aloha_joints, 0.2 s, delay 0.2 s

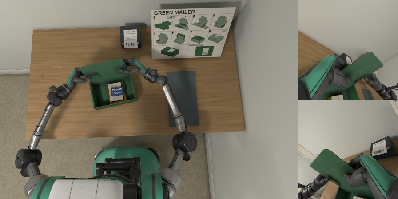R joints 64 35 -43 73 123 -44 17, 662 -61 977, -17 98 -14, 99 17 0, 2, tips 16 41 122, 21 58 125, 5 59 124, -12 63 121, -27 67 109. L joints 49 42 -34 99 85 -27 58, 638 77 983, 12 -98 -13, -99 -13 5, 4, tips 13 -36 123, 22 -55 125, 4 -56 125, -12 -56 121, -27 -58 109. Torso joints 177. Base. Camera 324 -196 1928, 18 -1 -98, -3 -100 0
[0.858, 0.740, -0.594, 1.720, 1.488, -0.476, 1.018, 0.04, 0.013, -0.036, 0.123, 0.022, -0.055, 0.125, 0.004, -0.056, 0.125, -0.012, -0.056, 0.121, -0.027, -0.058, 0.109, 1.114, 0.607, -0.744, 1.280, 2.145, -0.760, 0.301, 0.02, 0.016, 0.041, 0.122, 0.021, 0.058, 0.125, 0.005, 0.059, 0.124, -0.012, 0.063, 0.121, -0.027, 0.067, 0.109, 0.177, 0.000, 0.000, 0.000]

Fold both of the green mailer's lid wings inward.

[0.834, 0.683, -0.540, 1.661, 1.665, -0.501, 0.692, 0.00, 0.015, -0.064, 0.110, 0.020, -0.041, 0.119, 0.004, -0.048, 0.121, -0.012, -0.054, 0.120, -0.027, -0.058, 0.109, 1.040, 0.657, -0.717, 1.403, 2.127, -0.663, 0.288, 0.00, 0.018, 0.062, 0.112, 0.020, 0.042, 0.118, 0.005, 0.050, 0.121, -0.012, 0.061, 0.121, -0.027, 0.066, 0.109, 0.177, 0.000, 0.000, 0.000]
